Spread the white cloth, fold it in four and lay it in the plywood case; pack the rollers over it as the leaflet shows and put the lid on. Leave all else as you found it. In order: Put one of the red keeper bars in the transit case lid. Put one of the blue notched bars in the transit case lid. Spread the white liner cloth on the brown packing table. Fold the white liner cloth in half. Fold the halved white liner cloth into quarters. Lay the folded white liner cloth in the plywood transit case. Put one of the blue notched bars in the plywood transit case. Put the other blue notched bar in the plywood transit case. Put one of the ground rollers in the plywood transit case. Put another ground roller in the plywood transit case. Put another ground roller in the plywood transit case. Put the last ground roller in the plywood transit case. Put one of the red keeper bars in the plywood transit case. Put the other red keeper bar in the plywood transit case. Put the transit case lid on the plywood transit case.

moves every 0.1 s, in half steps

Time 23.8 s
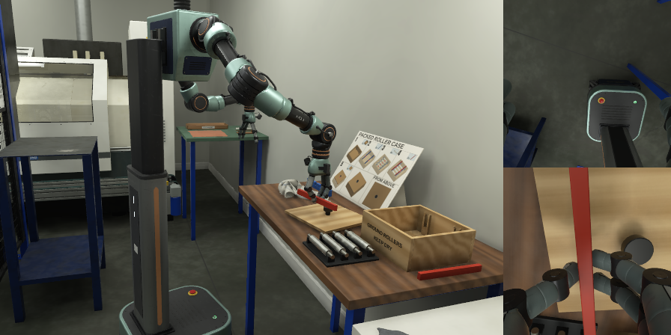C514 R560608576500600500586500551005t500487644i512509646m488510646e496512548 L498591775500600500556500417126t500575645i512426647m488426647e432540731

R496502500 L491498499500502500500
R492530495499500498500 L465500487500516500500
R488558490 L431502477500530500500
R486566492 L399504465500544500500
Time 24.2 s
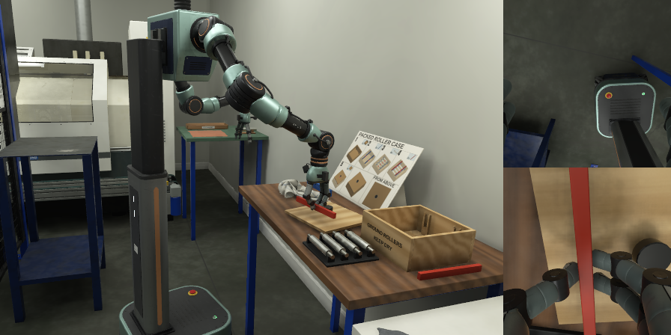C514 R559617575500600500586500551005t500487644i512509646m488510646e494517551 L489592771500600500543500410126t500575645i512426647m488426647e426544728

R491556499 L376506459500554500500
R494532502t500530483i500476487m500476487 L368508456499560498500
L370508455498558501500
R498498501497500499500 L370508455498560501500
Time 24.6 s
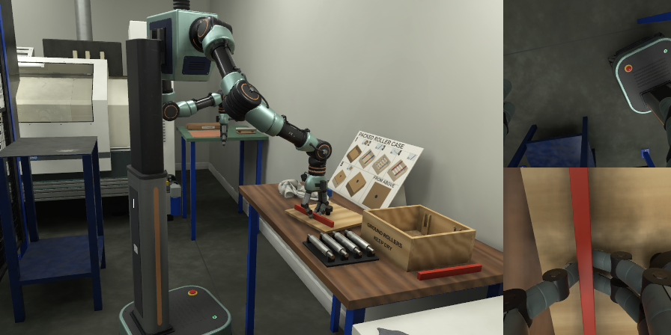C514 R558623575500600500586500551005t500487644i512509646m488510646e492524556 L462593762500600500501500400126t500575645i512426647m488426647e399550721

L374506455498558501500
L387506461498550501500
L408504466498542501500
L445502480498526501500
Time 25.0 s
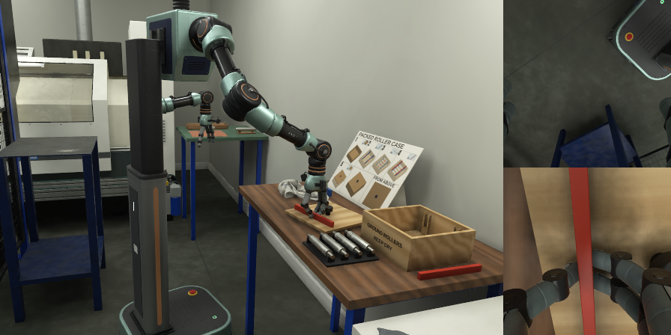C514 R558623575501600499586500551005t500487644i512509646m488510646e492524557 L440594754500600500467500406126t500575645i512426647m488426647e370544721

L480500493
R500500500 L498500501
hold
hold
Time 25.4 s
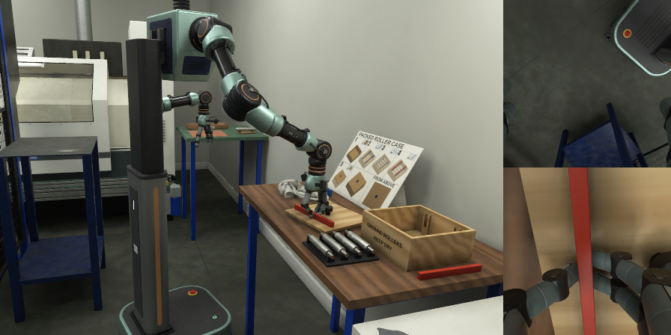C514 R559623575500600499586500551005t500487645i512509646m488509646e492524557 L439595754500600499465499406126t500575645i512426647m488426647e367543722

hold
hold
L496498501
hold
hold
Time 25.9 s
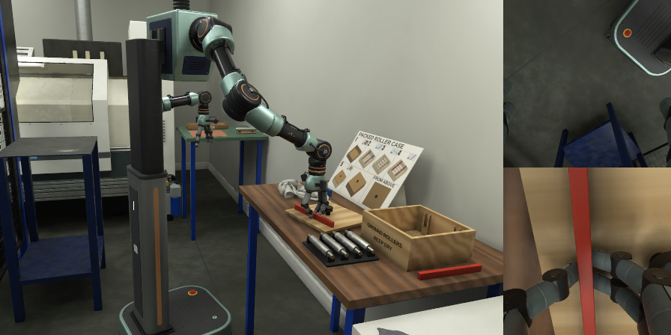C514 R558623575501600499586500551005t500487645i512509646m488510646e492524557 L439594754500600499466499406126t500575645i512426647m488426647e367542722

hold
Rt500516493i500487495m500487495
Rt500501500i500499500m500499500
Rt500499500i500501500m500501500
Rt500498500i500503500m500503500
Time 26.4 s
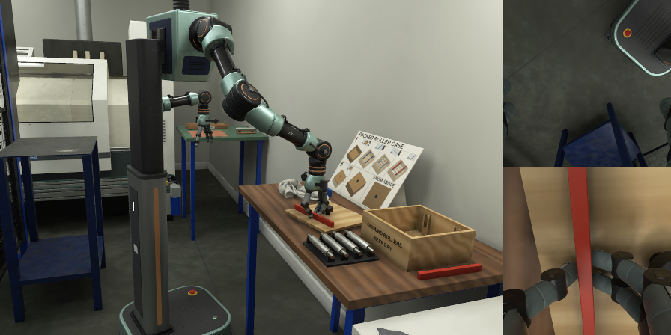C514 R558623575501600499586500551009t500485645i512511647m488511647e492524557 L439594754500600499466499406126t500575645i512426647m488426647e367542722

Rt500497499i500504499m500504499
Rt500495500i500507500m500507500
Rt500493500i500508500m500508500
Rt500493501i500508501
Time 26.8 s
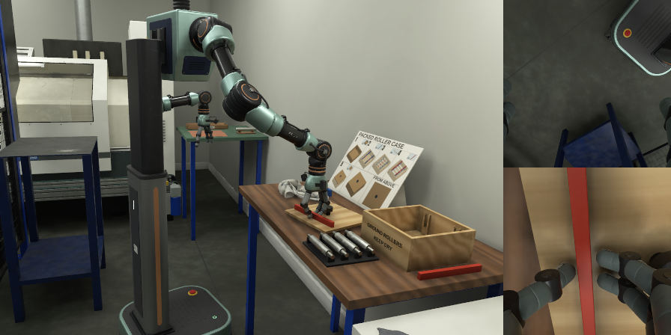C514 R559623575500600499586500551021t500480645i512517646m488518646e492524557 L439594754500600499466499406126t500575645i512426647m488426647e367542722

Rt500494501i500506501m500505501
Rt500499501i500503501m500502501
Rt500504499i500497499m500497499
Rt500511497i500491498m500491498
Rt500517494i500486496m500486496
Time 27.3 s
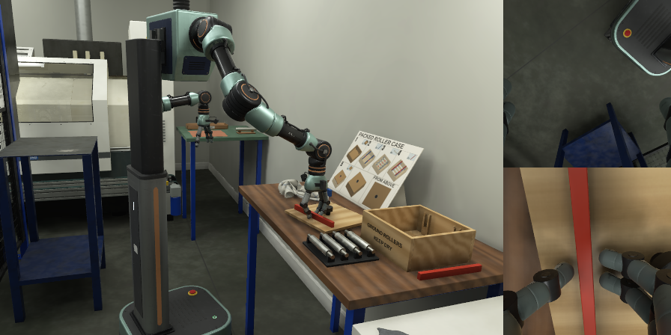C514 R558623575500600499586500551018t500482644i512517645m488517646e492524557 L439594754500600499466499406126t500575645i512426647m488426647e367542722

R500480500t500512495i500491497m500491497 L497484499
R499448498t500500499i500501500m500501500 L496456500
R506428521500502500500t500491503i500508502m500508502 L496450501
R513430563501506502500t500489503i500510502m500510502 L496474501
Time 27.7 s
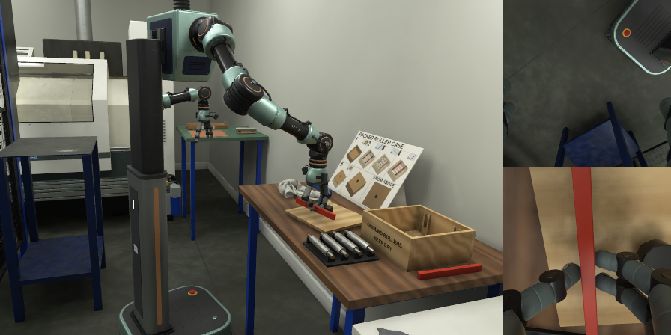C514 R559615576501600499586500551013t500485643i512515645m488515645e493518552 L439588754500600500466500406126t500575645i512426647m488426647e365541726

R522436599501508502500t500490503i500509502 L498494501500500500500
R528448614500506500500t500495501
R532456620500506500500i500502500
R530460621500508500500
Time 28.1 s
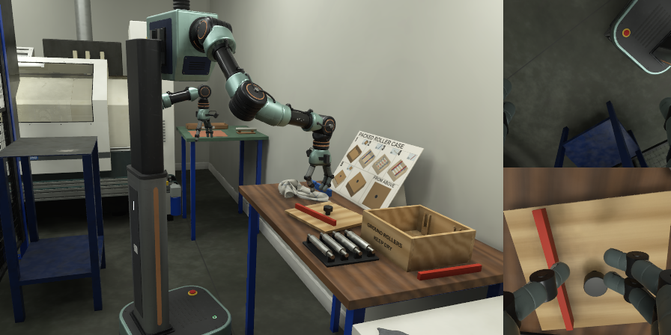C514 R565603598500600499589500547030t500476645i512523647m488522647e497526561 L439587754500600500466500406126t500575645i512426647m488426647e365541726

R531460623502508499500
R529462622502506499500
R529462624500506500500
R529464624500508500500
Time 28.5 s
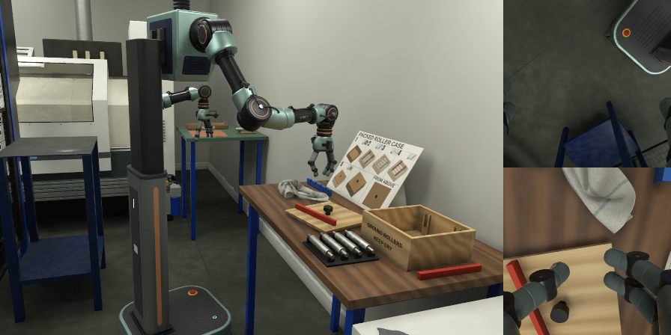C514 R571596621500600500591500542030t500475645i512523646m488523647e503537585 L439587754500600500466500406126t500575645i512426647m488426647e365541726

R530464621500508500500
R530464621500506500500
R530462619500506500500 L497498499
R529462617500506500500
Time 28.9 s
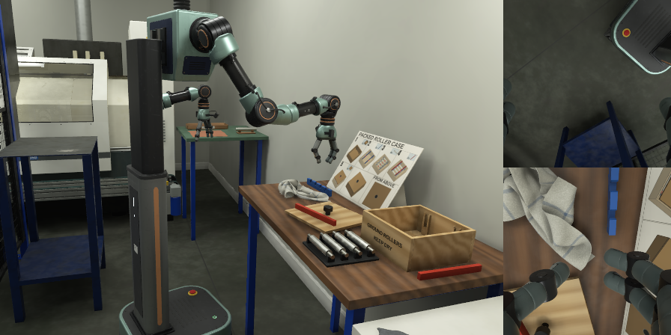C514 R579588650499600500593501537030t500475645i512523646m488523647e510538612 L439587754500600500466500406126t500575645i512426647m488426647e365541726

R527464612499506498500
R524468598499506498500
R517478568
R508488531502502499500
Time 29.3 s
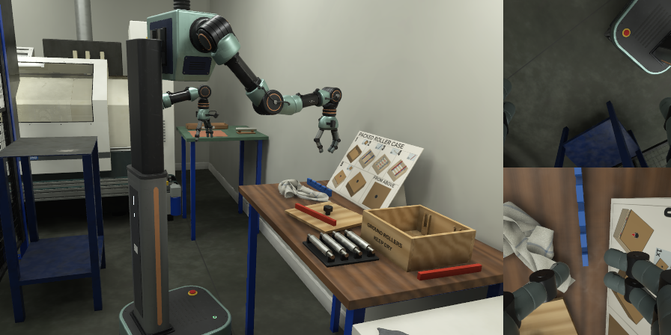C514 R584582671500600500594501533030t500475645i512523646m488523647e516530631 L439587754500600499466500406126t500575645i512426647m488426647e365541726

hold
hold
hold
hold
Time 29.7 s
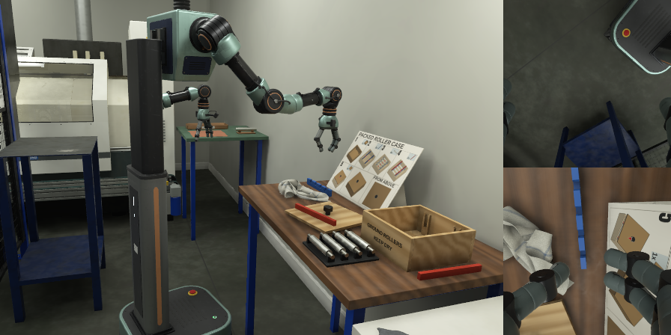C514 R585582671500600500594500533030t500475645i512523646m488523647e516529632 L439587754500600500466500406126t500575645i512426647m488426647e365541726

hold
L500498500
R497496499
L499498498
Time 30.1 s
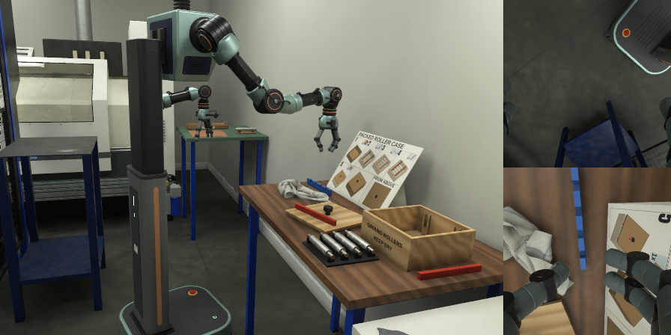C514 R585582672500600500594500533030t500475645i512523646m488523647e516529632 L439587754500600499466500406126t500575645i512426647m488426647e365541726

hold
hold
hold
B497502500
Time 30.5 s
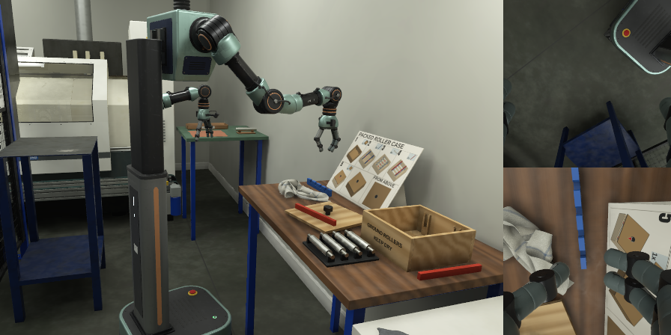C514 R584582672500600500594500533030t500475645i512523646m488523647e516529632 L439587754500600500466500406126t500575645i512426647m488426647e365541726

B493505500
B492505500
hold
hold
